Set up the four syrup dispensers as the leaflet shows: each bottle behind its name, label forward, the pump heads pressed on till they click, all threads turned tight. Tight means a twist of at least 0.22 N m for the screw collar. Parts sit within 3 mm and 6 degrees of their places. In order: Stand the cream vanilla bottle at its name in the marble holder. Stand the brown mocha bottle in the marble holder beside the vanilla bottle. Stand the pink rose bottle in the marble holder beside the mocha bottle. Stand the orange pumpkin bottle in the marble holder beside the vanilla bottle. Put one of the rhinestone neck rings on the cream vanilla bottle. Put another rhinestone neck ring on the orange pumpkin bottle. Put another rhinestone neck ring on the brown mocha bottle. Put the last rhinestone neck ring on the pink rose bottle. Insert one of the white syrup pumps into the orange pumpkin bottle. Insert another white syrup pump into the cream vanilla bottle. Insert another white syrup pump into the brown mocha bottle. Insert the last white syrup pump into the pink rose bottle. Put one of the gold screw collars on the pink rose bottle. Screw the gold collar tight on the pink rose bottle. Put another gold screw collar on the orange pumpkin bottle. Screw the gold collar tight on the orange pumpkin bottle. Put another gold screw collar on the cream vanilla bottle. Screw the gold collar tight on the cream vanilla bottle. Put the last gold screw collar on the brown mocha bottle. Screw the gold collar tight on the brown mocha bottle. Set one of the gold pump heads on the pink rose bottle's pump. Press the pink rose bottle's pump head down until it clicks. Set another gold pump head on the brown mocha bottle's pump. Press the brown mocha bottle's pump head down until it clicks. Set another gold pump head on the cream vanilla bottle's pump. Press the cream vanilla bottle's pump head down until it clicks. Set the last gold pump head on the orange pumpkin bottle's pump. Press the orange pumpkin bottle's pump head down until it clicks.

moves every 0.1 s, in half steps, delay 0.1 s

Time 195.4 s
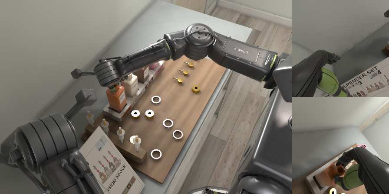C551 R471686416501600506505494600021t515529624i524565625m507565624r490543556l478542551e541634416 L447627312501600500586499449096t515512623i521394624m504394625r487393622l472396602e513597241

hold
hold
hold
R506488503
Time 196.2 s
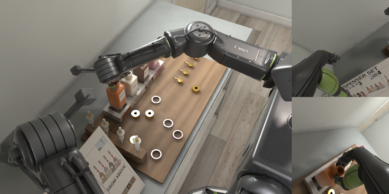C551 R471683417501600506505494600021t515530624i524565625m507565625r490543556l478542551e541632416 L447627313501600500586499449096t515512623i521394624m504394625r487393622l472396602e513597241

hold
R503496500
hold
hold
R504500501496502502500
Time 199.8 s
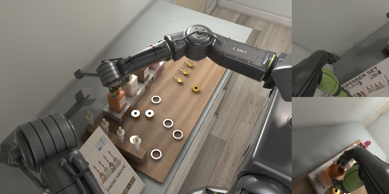C551 R471692416499600500507500600040t515519624i524575625m507574625r490541564l479540557e542637419 L447627313501600500586499449096t515512623i521394624m504394625r487393622l472396602e513597241

R501490501
R503470500
R514456502501500499500t500493500i500507500m500507500e506472503
R546462516e525470538
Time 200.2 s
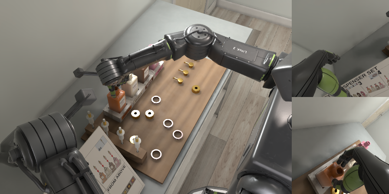C551 R471689416499600500507500600040t515519624i524575625m507574625r490541566l478539559e542636418 L447627313501600500586499449096t515512623i521394624m504394625r487393622l472396602e513597241

R574472526e547468567
R591484531e559460572
R601494533e564448563
R601498533499498499500e569442555
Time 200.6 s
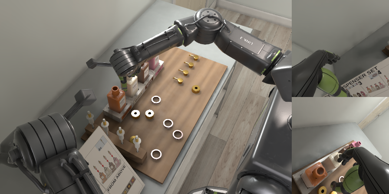C551 R485683420499600500506500600054t515513624i524581625m507581625r490541566l478539559e551628431 L447627313501600500586499449096t515512623i521394624m504394625r487393622l472396602e513597241

R596508530e568450545
R586532526e555476538
R568560521e538508533
R541582514
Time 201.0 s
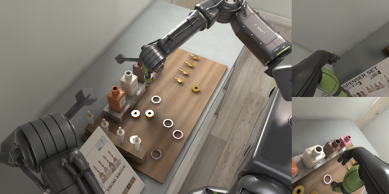C551 R505686427499600500505500600054t515512624i524581625m507581625r490541566l478539559e566618442 L447627312501600500586499449096t515512623i521394624m504394625r487393622l472396602e513597241

R520592508
R507594504
R503586500500498500500
R504562498
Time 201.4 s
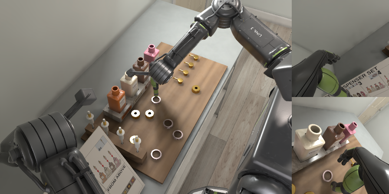C551 R510706429500600500505500600054t515512624i524581625m507581625r490541566l478539559e566628445 L447627313501600500586499449096t515512623i521394624m504394625r487393622l472396602e513597241

R504536498
R503516500
hold
hold
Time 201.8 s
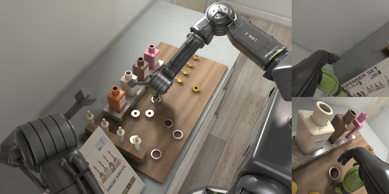C551 R510716429500600500505500600054t515512624i524581625m507581625r490541566l478539559e564634444 L447627313501600500586499449096t515512623i521394624m504394625r487393622l472396602e513597241

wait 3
R501498501
hold
hold
R503514500t500502500i500498500m500498500
R503528500t500505500m500499500
R503520500t500501500i500499500m500500501
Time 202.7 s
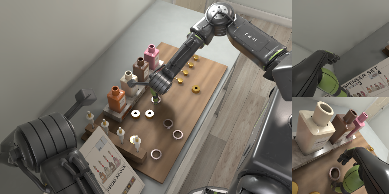C551 R510717429500600500504500600053t515513624i524581625m507581625r490541566l478539559e563635444 L447627313501600500586499449096t515512623i521394624m504394625r487393622l472396602e513597241

Ri500499500m500500501
Rt500499500
R503498500m500499500
hold
R503502500
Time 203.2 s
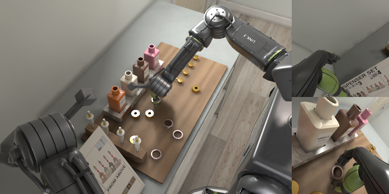C551 R510720428500600500504500600050t515514624i524579625m507580626r490541566l478539559e563637444 L447627313501600500586499449096t515512623i521394624m504394625r487393622l472396602e513597241

R503506500
R501506501
R501506501
R503506500
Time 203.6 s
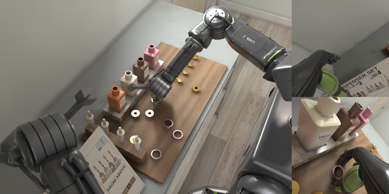C551 R510721429500600500505500600050t515514624i524579625m507580626r490541566l478539559e563638444 L447627313501600500586499449096t515512623i521394624m504394625r487393622l472396602e513597241

R503498500
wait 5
Rt500501500i500499500m500499500
R504500501t500512500i500488500m500488500
hold
